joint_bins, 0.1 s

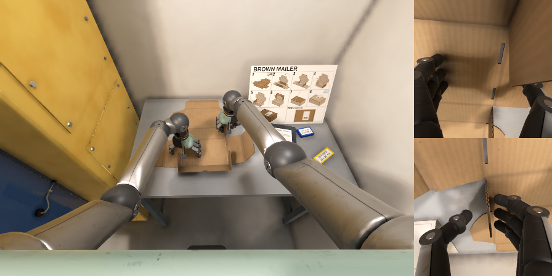R joints 48 -5 -17 31 -13 -66 -62, 727 -105 900, 21 -1 -98, 0 100 -1, 32, tips 0 -26 145, 23 25 147, 0 25 146, -23 24 147. L joints 29 -1 -13 59 -44 -82 -32, 596 102 870, 6 -1 -100, -4 100 -1, 112, tips 0 66 145, 23 -64 147, 0 -64 147, -23 -64 147. Torso joints 927. Base. Head 0 54. Camera 124 -1 1643, 58 0 -81, 0 -100 0

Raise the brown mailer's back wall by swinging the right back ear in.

131 127 128 123 129 130 127 66 128 128 128 128 128 128 128 128 128 128 128 128 128 128 128 128 128 128 128 198 128 128 128 128 128 128 128 128 128 128 128 128 128 128 128 128 128 128
